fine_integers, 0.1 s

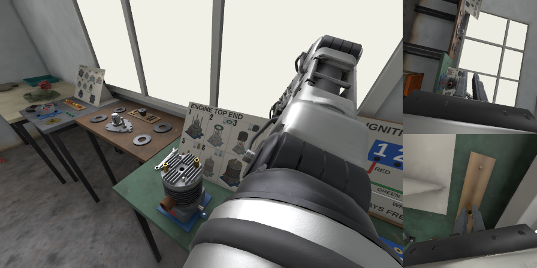R 81 -711 58, 1 0 -100, 46 -89 0, 12. L 480 269 219, 36 -93 0, 0 0 100, 13. Base. Head -60 34. Camera 84 -77 526, 41 -72 -57, -87 -50 0
8069,-71101,5848,30486,7442,73,1227,48011,26896,21945,15553,2826,2874,1264,0,0,0,-10510,6013

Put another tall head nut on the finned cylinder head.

8069,-71102,10549,30489,7455,76,850,48007,26928,21934,15551,2825,2873,1264,-1,3,0,-10492,6009
